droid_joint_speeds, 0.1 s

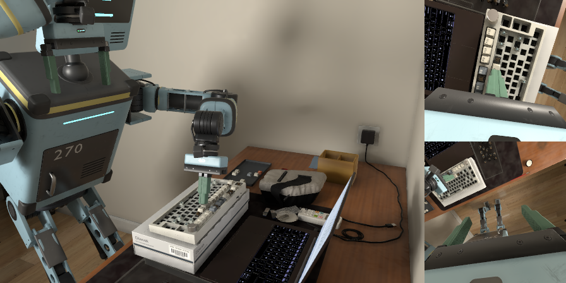R joints 157 32 -78 95 -53 116 -105, 400 -149 1216, 1 0 -100, 0 -100 0, 110. L joints 114 35 -84 103 -94 75 -13, 530 86 877, 11 -30 -95, -98 -18 -6, 0. Torso joints 359. Base. Camera 1073 -561 1319, -59 75 -31, 79 61 -2

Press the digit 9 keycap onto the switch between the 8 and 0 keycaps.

[0.00, 0.00, 0.00, 0.00, 0.00, 0.00, 0.00, 0.00, 0.00, 0.00, 0.00, 0.00, 0.00, 0.00, 0.00, 1.00, 0.000, 0.000, 0.000, 0.00]
